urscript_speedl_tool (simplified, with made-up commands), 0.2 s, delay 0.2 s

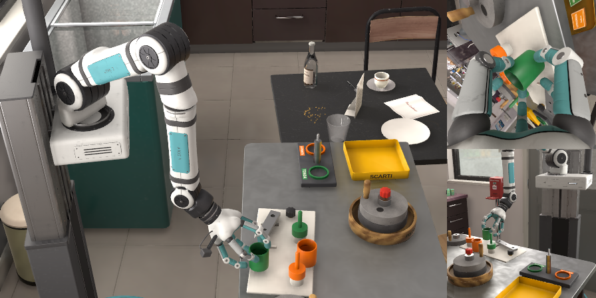R 31 1262 1340, 70 70 -17, 5 19 98, 59, tips 0 -33 147, 43 -14 147, 27 37 147, -18 28 147, -43 -14 147. Base. Camera 1340, -2 57 82, 100 4 0

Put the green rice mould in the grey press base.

speedl(in_tool([-0.140, 0.193, 0.001, -0.22, -0.05, -0.22]), a=5)
rq_move(184)
set_thumb([0.000, 0.000, 0.000])
set_index([0.000, 0.000, 0.000])
set_middle([0.000, 0.000, 0.000])
set_ring([0.000, 0.000, 0.000])
set_little([0.000, 0.000, 0.000])
set_base([0.000, 0.000, 0.00])
